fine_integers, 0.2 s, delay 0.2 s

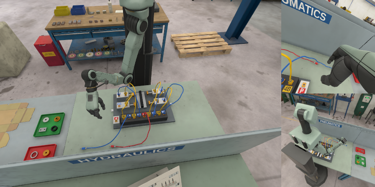R 537 -218 254, 4 21 -98, 100 -6 3, 33, tips 20 21 148, 20 92 150, 8 53 88, -13 49 80. Base. Camera 973 75 1033, -62 -4 -79, -5 100 -1
53696,-21784,25393,-21875,-20654,-2658,3286,1974,2063,14824,1975,9180,15010,781,5337,8800,-1349,4855,7967,0,0,0

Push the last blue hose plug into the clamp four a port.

61984,-29517,25213,-23143,-22965,1041,3252,1982,2043,14825,1952,9220,14991,795,5220,8974,-1349,4855,7982,1,1,0
